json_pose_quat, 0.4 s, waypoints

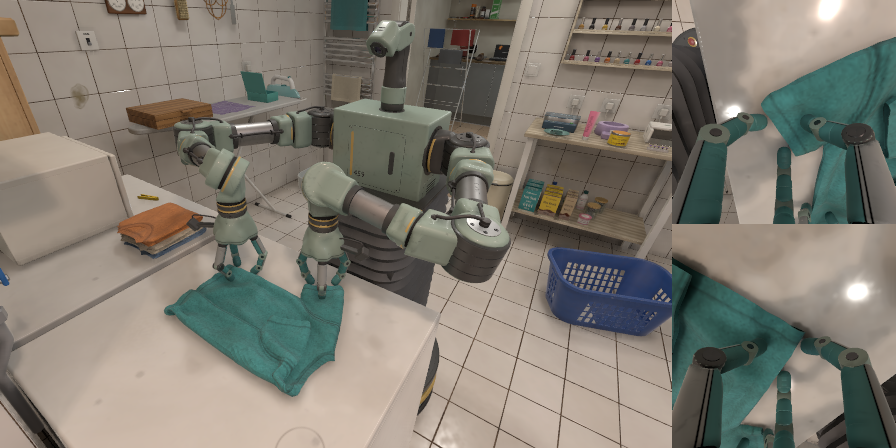R 487 -131 865, 1 0 -100, -100 -3 -1, 44, tips 0 -30 146, 26 15 147, -26 15 147. L 422 57 865, 0 0 -100, 84 54 0, 44, tips 0 30 146, 26 -15 147, -26 -15 147. Base. Camera 905 396 1368, -73 -46 -51, -55 83 2
{"right": {"position": [0.487, -0.131, 0.865], "rotation": [0.002, -0.717, 0.697, -0.004], "gripper": 0.044, "thumb": [0.000, -0.030, 0.146], "index": [0.026, 0.015, 0.147], "middle": [-0.026, 0.015, 0.147]}, "left": {"position": [0.422, 0.057, 0.865], "rotation": [0.002, 0.478, 0.879, 0.001], "gripper": 0.044, "thumb": [0.000, 0.030, 0.146], "index": [0.026, -0.015, 0.147], "middle": [-0.026, -0.015, 0.147]}, "base": [0.000, 0.000, 0.000]}

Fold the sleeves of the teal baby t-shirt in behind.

{"right": {"position": [0.489, -0.131, 0.862], "rotation": [-0.001, -0.717, 0.697, -0.002], "gripper": 0.028, "thumb": [0.000, -0.021, 0.144], "index": [0.015, 0.009, 0.142], "middle": [-0.016, 0.009, 0.142]}, "left": {"position": [0.424, 0.058, 0.862], "rotation": [-0.001, 0.478, 0.878, -0.001], "gripper": 0.031, "thumb": [0.000, 0.027, 0.145], "index": [0.021, -0.012, 0.145], "middle": [-0.021, -0.012, 0.145]}}
